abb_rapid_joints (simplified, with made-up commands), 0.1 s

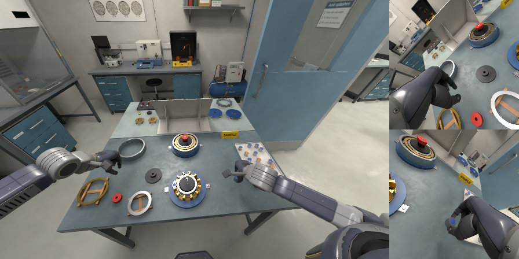R joints 75 63 -109 122 24 -72 65, 421 -233 103, 1 0 -100, 99 -14 1, 9, tips 15 29 124, 15 63 125, 6 44 64, -10 41 57, -22 41 52. L joints 83 83 -97 111 66 -52 25, 461 311 173, 0 0 -100, -99 17 0, 6, tips 15 -32 125, 16 -62 125, 6 -44 74, -10 -40 66, -22 -39 60. Torso joints 661. Base. Camera 117 -6 681, 75 -6 -65, -8 -100 0
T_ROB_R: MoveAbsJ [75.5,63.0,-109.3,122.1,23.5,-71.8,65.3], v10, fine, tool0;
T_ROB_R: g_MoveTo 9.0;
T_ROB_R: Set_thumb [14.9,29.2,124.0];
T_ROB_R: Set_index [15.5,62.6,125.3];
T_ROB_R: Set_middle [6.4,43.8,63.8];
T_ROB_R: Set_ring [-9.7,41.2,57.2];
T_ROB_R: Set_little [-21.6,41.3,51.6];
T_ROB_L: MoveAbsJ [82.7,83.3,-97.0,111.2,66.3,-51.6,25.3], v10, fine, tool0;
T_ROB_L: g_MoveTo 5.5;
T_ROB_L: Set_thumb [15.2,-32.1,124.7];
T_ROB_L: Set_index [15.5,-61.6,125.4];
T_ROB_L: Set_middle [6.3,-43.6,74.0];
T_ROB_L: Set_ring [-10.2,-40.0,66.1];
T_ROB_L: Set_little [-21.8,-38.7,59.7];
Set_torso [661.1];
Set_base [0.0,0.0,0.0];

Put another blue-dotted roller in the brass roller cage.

T_ROB_R: MoveAbsJ [63.0,58.9,-105.3,123.2,20.9,-83.7,71.9], v500, fine, tool0;
T_ROB_R: g_MoveTo 0.0;
T_ROB_R: Set_thumb [16.1,42.1,120.4];
T_ROB_R: Set_index [17.3,50.3,121.3];
T_ROB_R: Set_middle [6.3,44.8,63.2];
T_ROB_R: Set_ring [-9.7,41.7,56.4];
T_ROB_R: Set_little [-21.3,41.4,51.3];
T_ROB_L: MoveAbsJ [82.7,83.2,-97.1,111.2,66.3,-51.5,25.2], v10, fine, tool0;
T_ROB_L: g_MoveTo 5.3;
T_ROB_L: Set_thumb [15.3,-31.7,123.8];
T_ROB_L: Set_index [15.4,-61.5,125.4];
T_ROB_L: Set_middle [6.3,-43.7,74.1];
T_ROB_L: Set_ring [-10.3,-40.0,65.6];
T_ROB_L: Set_little [-21.5,-38.6,59.8];
Set_torso [661.9];
Set_base [-0.1,0.0,0.0];
